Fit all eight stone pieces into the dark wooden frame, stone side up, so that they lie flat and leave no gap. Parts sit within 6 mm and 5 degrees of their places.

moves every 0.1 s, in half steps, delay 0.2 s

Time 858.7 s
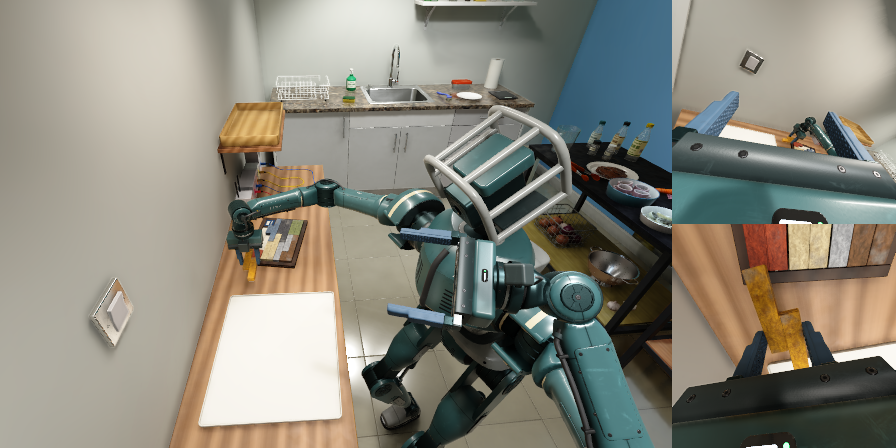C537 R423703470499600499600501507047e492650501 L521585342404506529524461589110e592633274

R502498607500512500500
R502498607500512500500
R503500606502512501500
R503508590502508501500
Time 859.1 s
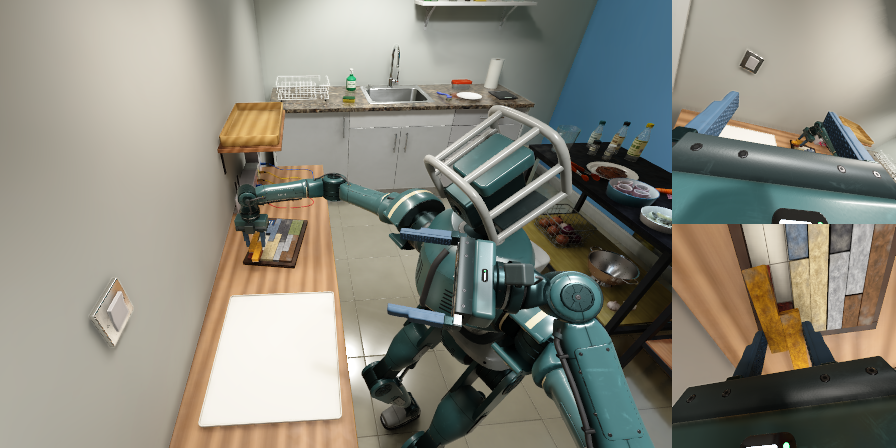C537 R423703493499600499600501497047e497649507 L521585342404506529524461589110e592633274

R502514572502506501500
R501518544
R500518520
R499510506
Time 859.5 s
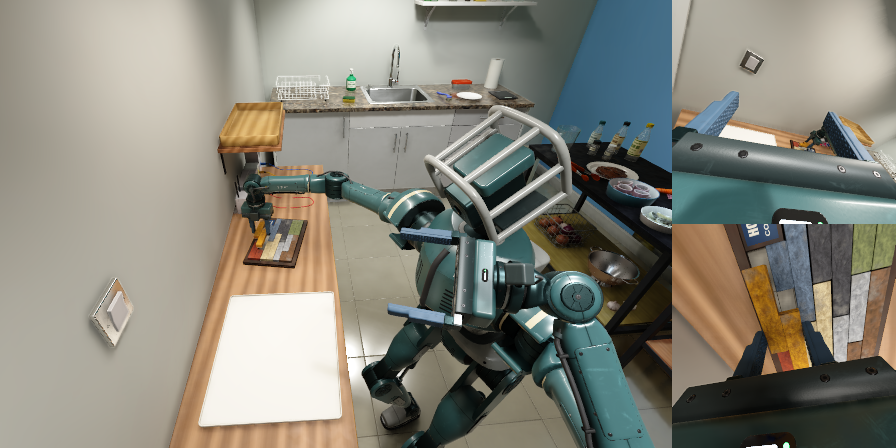C537 R424704512499600500600501491047e499648509 L521585342404506529524461589110e592633274

R500502500
hold
hold
R502506501498500499500
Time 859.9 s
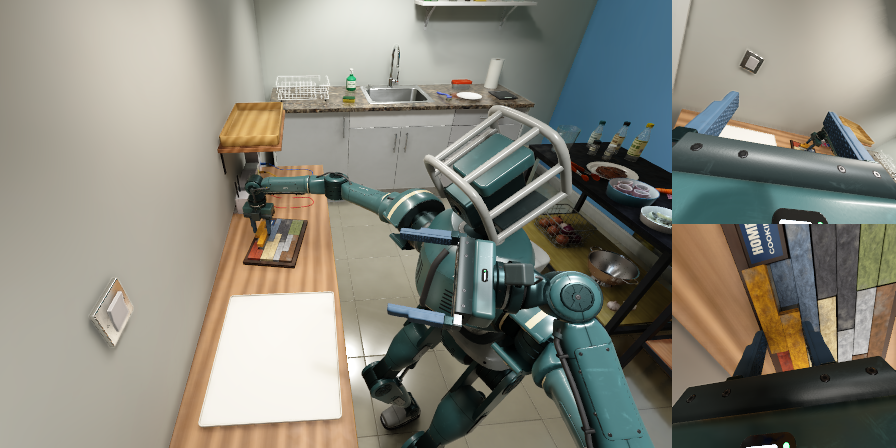C537 R424707516499600500600501490047e499649509 L521585342404506529524461589110e592633274

R502514501
R500518500
R500516500
R500514500
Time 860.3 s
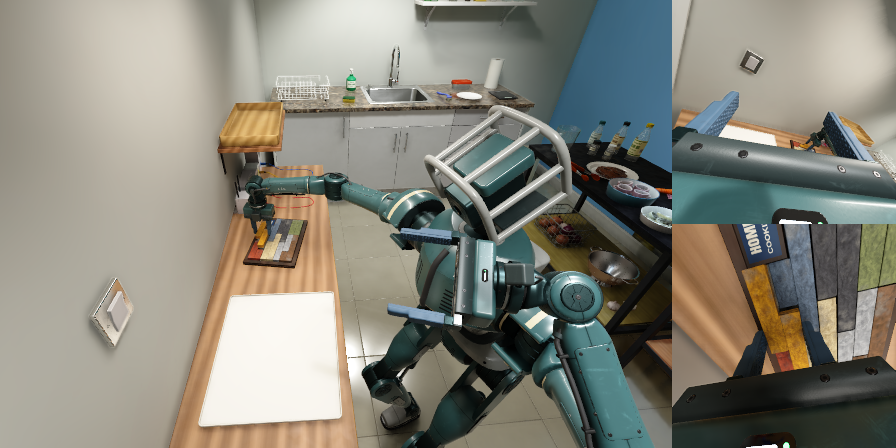C537 R424709516499600499600501490047e499650508 L521585342404506529524461589110e592633274

R500512500
hold
R500502500
hold
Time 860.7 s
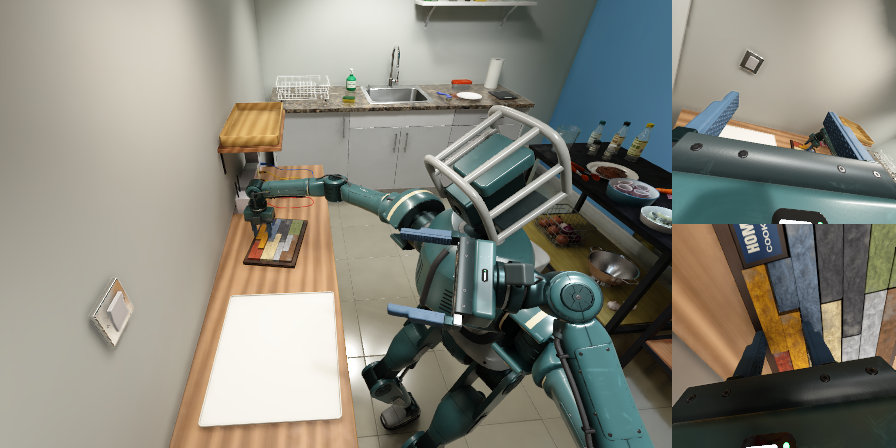C537 R424712516499600499600501490047e498651508 L521585342404506529524461589110e592633274

hold
R501500498500500500510
R501500498500500500507
R500500500
hold
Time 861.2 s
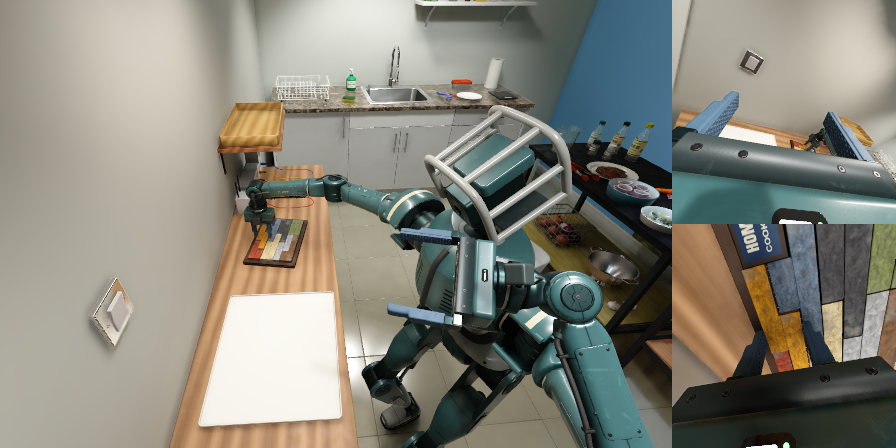C537 R424713516499600499600501490051e498651508 L521585342404506529524461589110e592633274

hold
hold
R500484500
R500466500500500500540
R500446500502500505540
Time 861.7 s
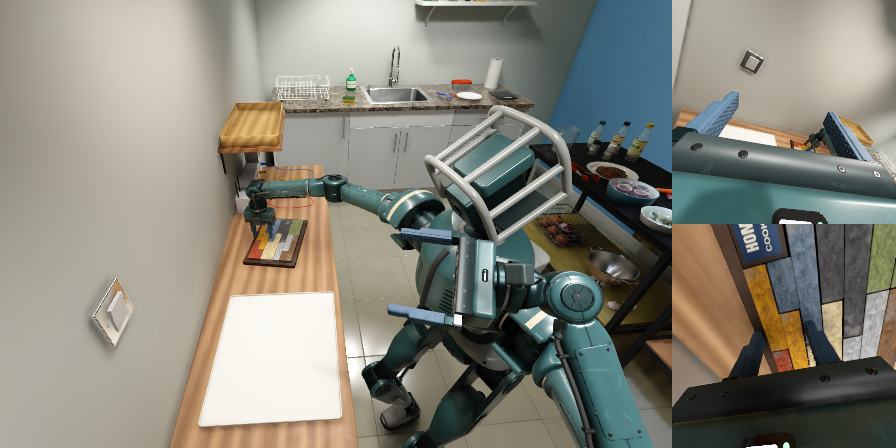C537 R424713516499600499600501490054e498651508 L521585342404506529524461589110e592633274

R502436501504500511540
R505438498505500513540
R511446494507500514537
R519454491507500514500
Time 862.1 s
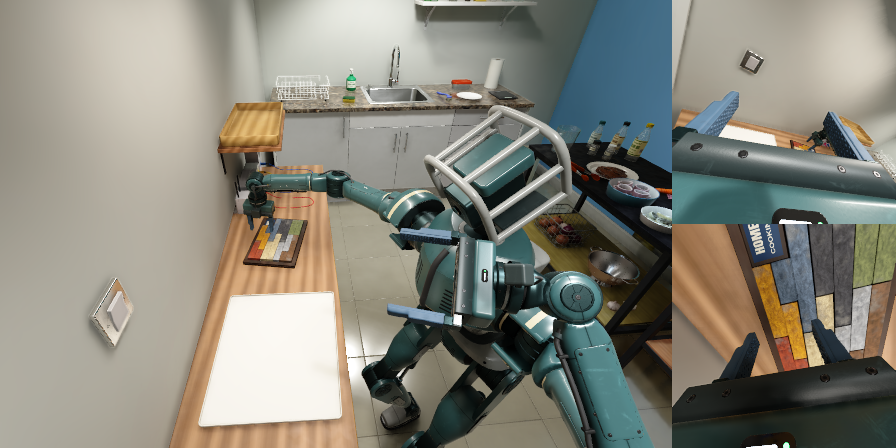C537 R424702516495600501599505490073e501647511 L521585342404506529524461589110e592633274

R527460488506500516500
R535470484506500516500
R538480482507500514500
R533490484505500509500
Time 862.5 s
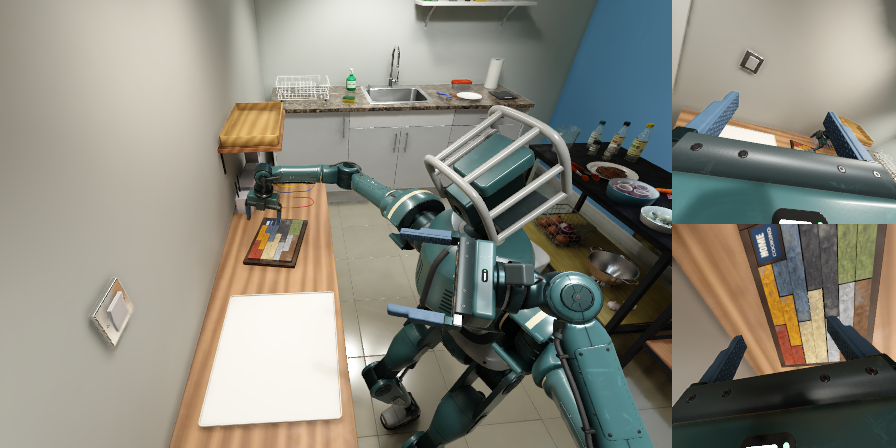C537 R428691514484598507598517491109e511643519 L521585342404506529524461589110e592633274

R525496487502500505500
R514500493
hold
hold
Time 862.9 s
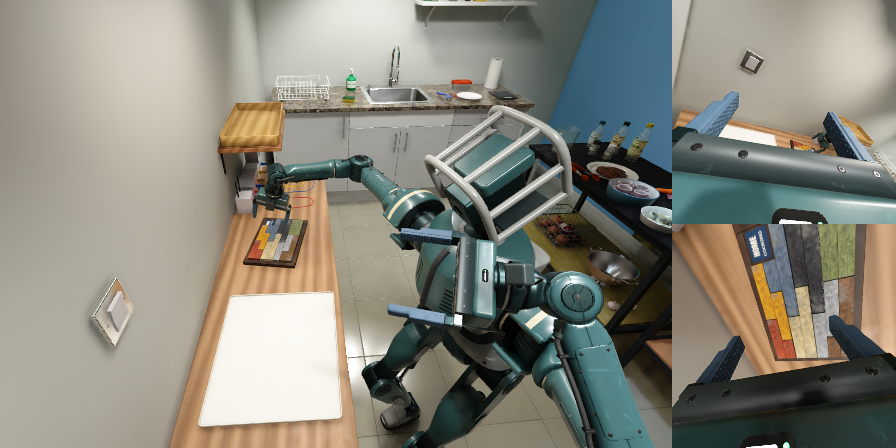C537 R435688511476597511597524491110e521639524 L521585342404506529524461589110e592633274

hold
hold
hold
hold
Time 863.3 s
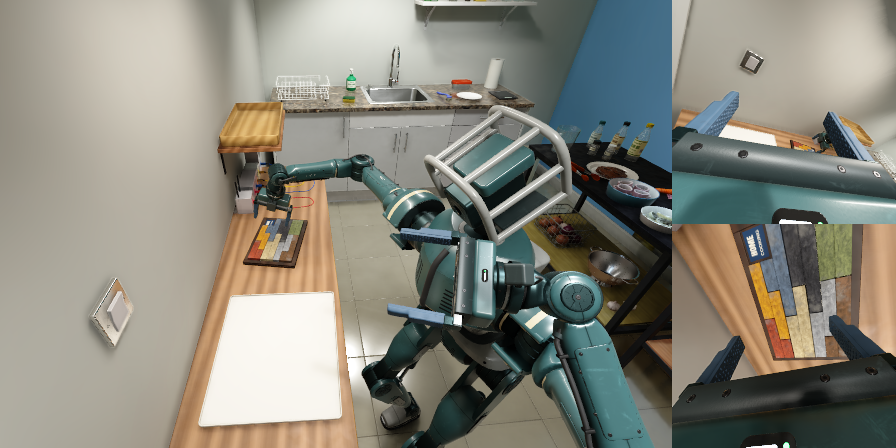C537 R436689510476597510596525491110e521639524 L521585342404506529524461589110e592633274

hold
hold
hold
hold
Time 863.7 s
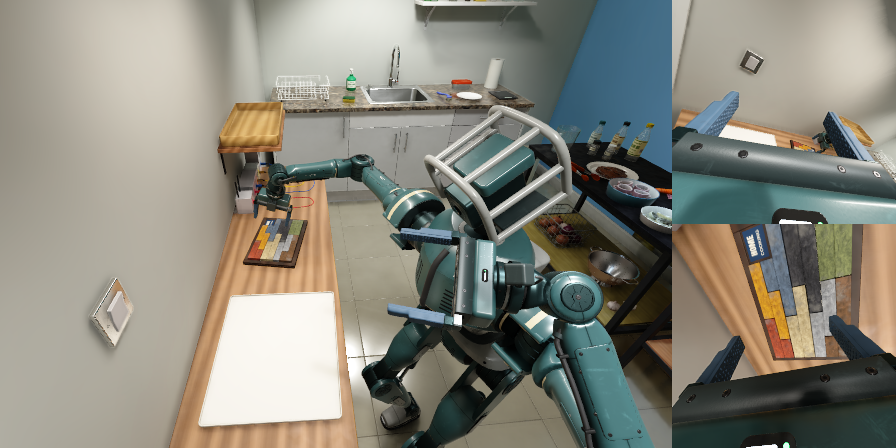C537 R436689510476597510597525491110e521639524 L521585342404506529524461589110e592633274

done
